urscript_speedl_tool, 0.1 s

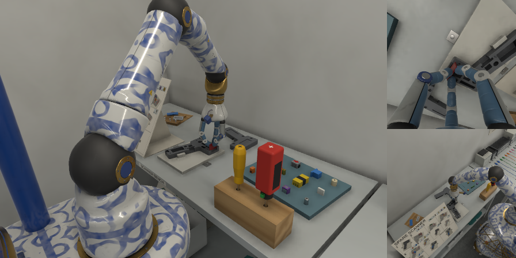R 49 449 861, -7 100 -6, -66 0 75, 9, tips 0 -6 145, 13 8 147, -14 8 146. Base. Camera 1303, -2 42 91, 100 5 0

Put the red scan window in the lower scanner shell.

speedl(in_tool([-0.002, 0.001, 0.021, 0.00, 0.00, 0.00]), a=5)
rq_move(255)
set_thumb([0.000, 0.000, 0.000])
set_index([0.000, 0.000, 0.000])
set_middle([0.000, 0.000, 0.000])
set_base([0.000, 0.000, 0.00])
